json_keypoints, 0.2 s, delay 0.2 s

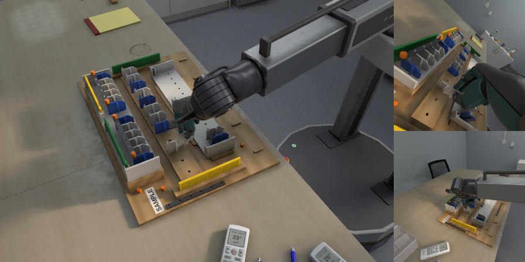R 753 -13 122, 0 0 -100, 0 -100 0, 3, tips 15 38 122, 24 54 121, 6 57 122, -8 29 70, -17 31 61. Base. Camera 1000 550 774, -31 -62 -73, -89 46 -1
{"arm": {"points": [752.3, -12.7, 242.1, 752.6, -1.5, 122.0, 752.7, -24.0, 122.1], "thumb": [15.3, 38.2, 122.0], "index": [23.6, 54.2, 120.9], "middle": [6.1, 57.3, 122.4], "ring": [-8.0, 28.7, 69.6], "little": [-16.7, 30.5, 61.2]}, "base": [0.0, 0.0, 0.000]}

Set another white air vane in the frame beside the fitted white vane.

{"arm": {"points": [673.6, -51.4, 241.7, 674.1, -43.9, 121.5, 673.9, -63.8, 121.9], "thumb": [15.8, 45.7, 119.5], "index": [22.8, 51.5, 120.0], "middle": [6.3, 52.9, 120.5], "ring": [-8.0, 28.9, 64.6], "little": [-16.3, 31.0, 58.3]}, "base": [-0.2, -0.1, 0.000]}
